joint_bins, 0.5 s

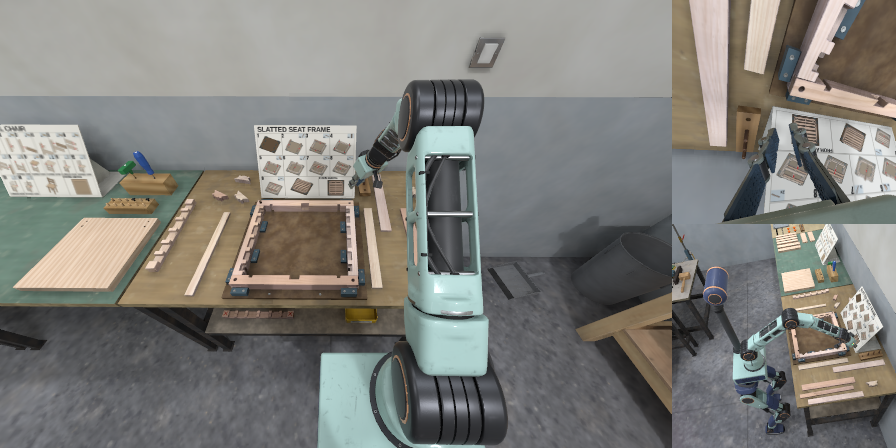R joints 1 47 -2 83 37 29 -62, 727 55 109, 43 26 -86, -52 85 0, 22. Torso joints 355. Base. Head 0 49. Camera -2 135 688, 66 0 -75, 0 -100 0

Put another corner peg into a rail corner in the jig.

128 128 128 128 128 128 128 40 128 127 90 128 128 128
